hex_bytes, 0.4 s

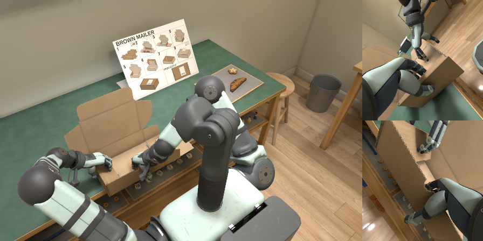R -144 939 678, 2 100 -1, -76 2 65, 76, tips 13 -8 103, 17 83 106, 3 79 104, -10 77 102. L -282 896 644, 11 99 8, -79 14 -60, 39, tips 12 -14 105, 18 -64 105, 4 -68 107, -10 -64 102. Base. Camera 1753, 1 70 72, 100 -1 0

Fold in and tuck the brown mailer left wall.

7FB8028018008008001228008008008008008008008008008008008007FC8418E75FB7F6803AFB80B7957F380082680480385B7E97FF817800800800800
